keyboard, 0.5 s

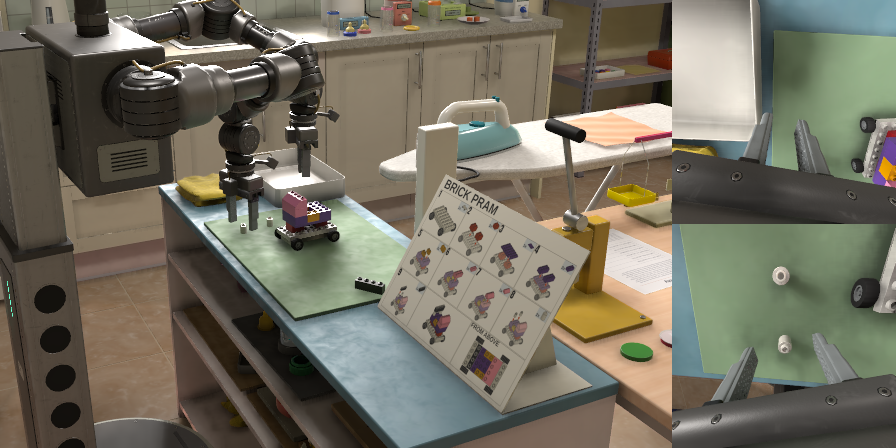R -223 801 1982, 0 100 0, 72 0 -70, 66. L -81 730 2151, 0 100 0, 28 0 -96, 27. Base. Camera 842, 0 38 93, 100 0 0

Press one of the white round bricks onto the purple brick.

R> d1 f7 x38
